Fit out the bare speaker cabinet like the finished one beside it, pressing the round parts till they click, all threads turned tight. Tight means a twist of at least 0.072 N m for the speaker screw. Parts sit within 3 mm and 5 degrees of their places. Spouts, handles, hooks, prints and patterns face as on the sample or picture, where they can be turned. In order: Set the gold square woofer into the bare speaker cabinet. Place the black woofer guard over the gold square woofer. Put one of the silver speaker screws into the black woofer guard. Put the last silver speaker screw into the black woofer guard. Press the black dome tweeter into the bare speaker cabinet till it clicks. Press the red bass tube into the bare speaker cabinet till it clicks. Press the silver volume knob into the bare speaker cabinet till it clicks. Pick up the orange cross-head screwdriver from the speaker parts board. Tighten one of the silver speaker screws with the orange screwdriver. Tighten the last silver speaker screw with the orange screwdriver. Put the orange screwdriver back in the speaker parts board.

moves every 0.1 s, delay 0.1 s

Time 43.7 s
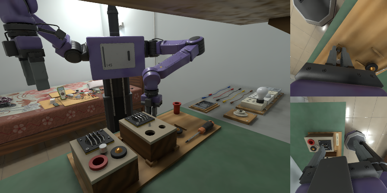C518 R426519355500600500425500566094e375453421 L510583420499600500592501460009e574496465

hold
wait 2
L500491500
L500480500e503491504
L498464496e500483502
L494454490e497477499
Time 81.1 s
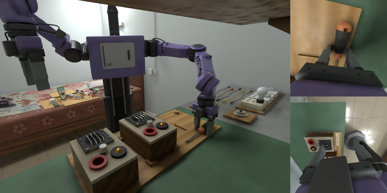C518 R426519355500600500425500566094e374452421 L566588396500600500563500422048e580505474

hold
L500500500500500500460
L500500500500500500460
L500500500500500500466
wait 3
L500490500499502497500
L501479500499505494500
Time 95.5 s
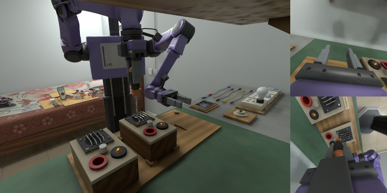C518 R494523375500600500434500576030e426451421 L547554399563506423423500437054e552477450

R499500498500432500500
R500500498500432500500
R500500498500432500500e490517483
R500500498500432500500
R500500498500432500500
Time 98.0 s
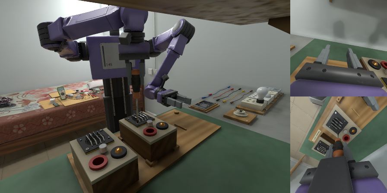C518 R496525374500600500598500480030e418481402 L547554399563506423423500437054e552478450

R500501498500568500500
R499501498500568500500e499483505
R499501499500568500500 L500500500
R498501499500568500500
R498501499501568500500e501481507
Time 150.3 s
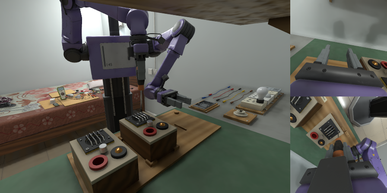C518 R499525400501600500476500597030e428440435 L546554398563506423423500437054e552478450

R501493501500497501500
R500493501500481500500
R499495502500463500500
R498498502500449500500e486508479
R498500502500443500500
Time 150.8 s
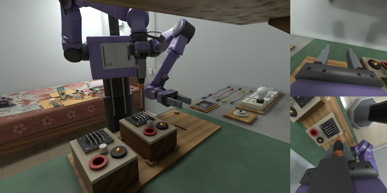C518 R499523400500600500459500591030e427440433 L547554399563506423423500437054e552478450

R498500501500442500500
R498500501500442500500e486514476
R497499501500442500500
R497500500500442500500
R497500499500442500500e488518478
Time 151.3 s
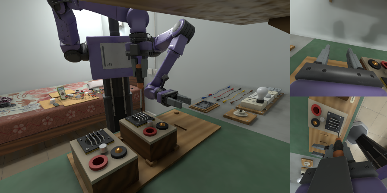C518 R498523401500600500405500530030e421445424 L547554398563506423423500437054e552477450

R498500499500442500500
R498500499500442500500
R498500499500442500500e491521480
R498500499500442500500
R499500499500442500500
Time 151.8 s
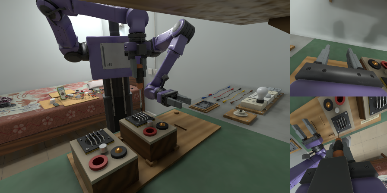C518 R497523401500600500419500441030e415455414 L547554398563506423423500437054e552477450

R499500498500442500500e495523484
R499500498500442500500
R500499498500442500500e496525485
R500499498500442500500
R500500498500442500500e499526487
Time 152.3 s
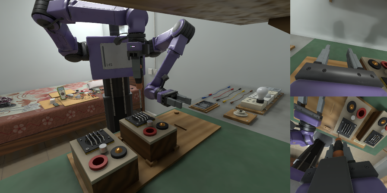C518 R497523400500600500491500400030e413464408 L547554398563506423423500437054e552477450

R501500497500442500500
R501500498500442500500
R502500498500442500500e502523492
R502500499500441500500
R502500499500441500500e504525493
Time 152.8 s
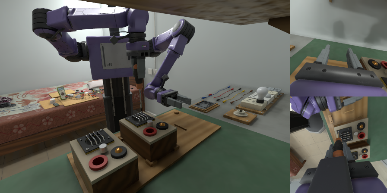C518 R497523399500600500569500428030e414474404 L547554398563506423423500437054e552478450

R502500500500442500500
R502500500500442499500e505524495
R503500501500442499500
R502500501500445499500e506525496
R502503500500461500500
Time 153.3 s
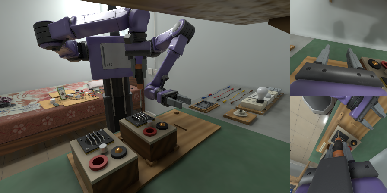C518 R498523399500600501600500505030e416484401 L547554398563506423423500437054e552478450

R500507500500482500500
R499507500500512500500
R498504500499536500500
R498501500500551500500e494482502
R498501501500557500500
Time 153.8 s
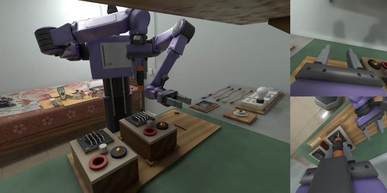C518 R498525398500600500599500514030e416485401 L547554398563506423423500437054e552477450

R498501500501558500500
R498501501501558500500e495477505
R498501501501558500500
R499501502500558500500e498478507
R499501502500558500500
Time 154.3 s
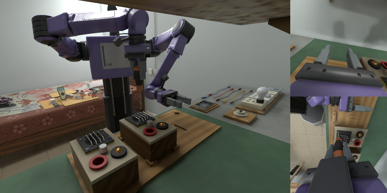C518 R497525399500600500576500436030e413476403 L546554399563506423423500437054e552478450

R500501502500558500500e500479508
R500501502501558500500
R500501502501558500500e501479510
R500501502500559500500
R501501503500559500500e503478512
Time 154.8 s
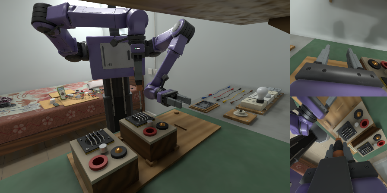C518 R497525400500600500502500400030e413466407 L546554399563506423423500437054e552478450

R501501503500558500500
R501501502500558500500e505480514
R502501502501558500500
R502501501501558500500e507481516
R502501501501558500500
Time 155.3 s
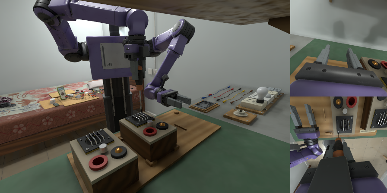C518 R497525401500600500420500440030e416455414 L546554399563506423423500437054e552478450

R502501501500558500500e509481518
R503501501500558500500
R503501501500558500500e512483520
R503501500500558500500
R503501500500558500500e513485521
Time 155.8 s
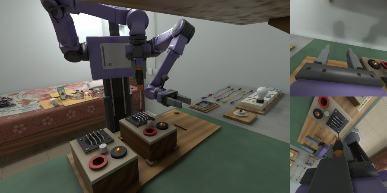C518 R498525401500600500401500512030e419448421 L546554399563506423423500437054e552478450

R502501499500558500500
R502501499500559500500
R502501499500559500500e514489523
R502500499500555501500
R501500499500539501500
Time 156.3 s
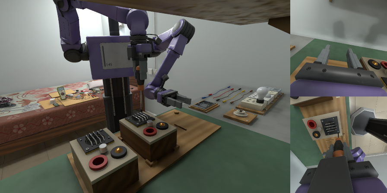C518 R499525400501600500444500583030e425442430 L547554398563506423423500437054e552478450

hold
R500500500500507500500
hold
hold
hold
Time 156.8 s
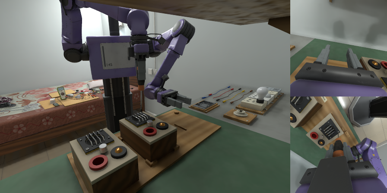C518 R499525400500600500476500597030e428440434 L547554398563506423423500437054e552478450

R500497500
R500493500500496500500
R499493501500481500500
R499495502500463500500e489505484
R498499502500449500500e486509478
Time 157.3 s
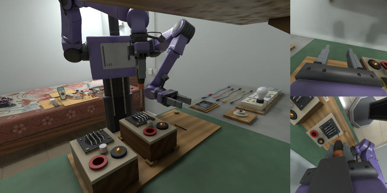C518 R499524400500600500465500594030e428440434 L547554398563506423423500437054e552478450

R498500501500443500500
R498500501500442500500
R498499502501442500500e486515476
R498499501500442500500
R497500500500442500500
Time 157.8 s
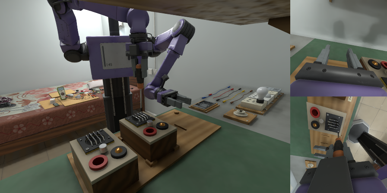C518 R498523401500600500405500530030e420446423 L547554399563506423423500437054e552477450

R497500499500442500500e488519478
R497500499500442500500
R498500499500442500500
R498500499500442500500e491521481
R498500499500442500500
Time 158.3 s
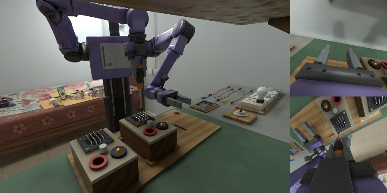C518 R497523401500600500415500448030e416454415 L547554398563506423423500437054e552478450

R498500499500442500500
R499500498500442500500e495523484
R499500498500442500500
R500500497500442500500e497525486
R500499497500442500500
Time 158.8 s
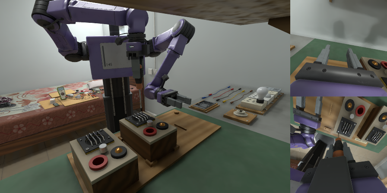C518 R497524400500600500483500401030e413463408 L547554398563506423423500437054e552478450

R501499498500442500500e499525489
R501499498500442500500
R501500498500442500500
R501500498500442500500e502523492
R502500499500441499500
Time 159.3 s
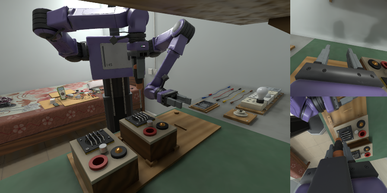C518 R497523399500600500563500422030e414473404 L547554398563506423423500437054e552478450

R502500499500441499500e504525493
R503500500500442499500
R502500500500442500500e506526495
R502500501500442500500
R502501500500445500500
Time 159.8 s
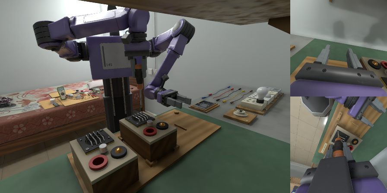C518 R498523399500600501599500488030e415481402 L547554398563506423423500437054e552478450

R502504500500461500500
R501507500500482500500
R500506500499512500500e498502500
R498503500499536500500e494493500
R498501501500551499500
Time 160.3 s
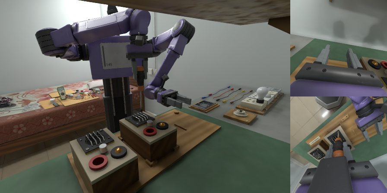C518 R498525398500600500598500521030e417487401 L547554398563506423423500437054e552478450

R498501500500557500500
R498501500501558500500e494476504
R498501501501558500500
R498501501500558500500e495479505
R499501502500558500500
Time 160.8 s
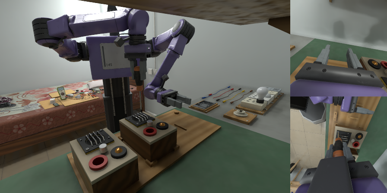C518 R497525399500600500576500436030e414477403 L546554398563506423423500437054e552478450

R499501502500558500500e498480506
R499501502500558500500
R500501502500558500500
R500501502501559500500e500477510
R500501502500558500500
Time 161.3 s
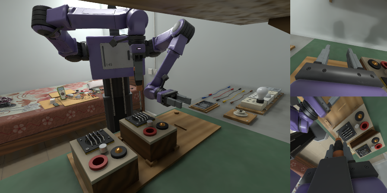C518 R497525400500600500510500401030e413469405 L546554399563506423423500437054e552478450

R501501502500558500500e502480511
R501501502500558500500
R502501502500559500500e505480513
R502501502500559500500
R502501502500558500500
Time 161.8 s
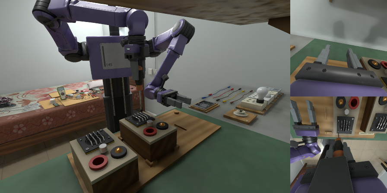C518 R497525401500600500432500427030e414459411 L546554399563506423423500437054e552478450

R502501501500558500500e508479517
R503501501500558500500
R503501500500558500500e510483518
R503501500500558500500
R503501500500558500500
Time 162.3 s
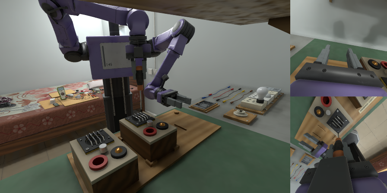C518 R498525401500600500401500512030e419449419 L547554399563506423423500437054e552478450

R502501500500558500500e512484521
R502501499500558500500
R502501499500558500500
R502501499500558500500
R502501499500555501500e519487530
